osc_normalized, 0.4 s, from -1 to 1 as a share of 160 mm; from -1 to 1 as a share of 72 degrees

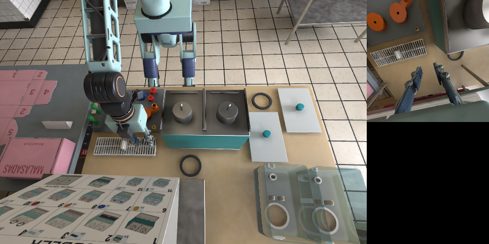R 675 1 198, 12 2 -99, -2 100 2, 38. Base. Camera 861 196 780, -41 -8 -91, -4 100 -7

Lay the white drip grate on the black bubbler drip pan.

[0.000, 0.000, 0.000, 0.000, 0.000, 0.000, 0.45, -0.129, -0.397, -0.001]
